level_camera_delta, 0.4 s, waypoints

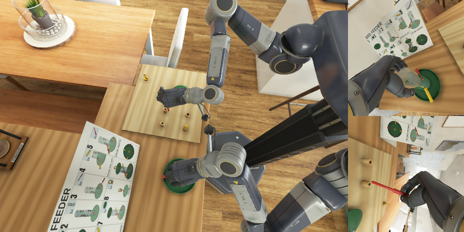R -23 651 402, -40 61 68, -88 -3 -48, 8, tips 16 32 124, 22 55 126, 4 57 126, -13 49 121, -27 51 109. L 49 652 82, 1 100 0, 99 -1 15, 68, tips 15 -5 124, 21 -88 125, 4 -88 125, -12 -89 122, -27 -91 108. Base. Camera 829, 2 91 42, 100 -3 0

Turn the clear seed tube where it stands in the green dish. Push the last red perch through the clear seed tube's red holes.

R500500501471511486492t501508498i499493497m500498499r500500500l500500500 L505463516494507504471t500484500i500516500m500516500r500516500l500517501 B500500500
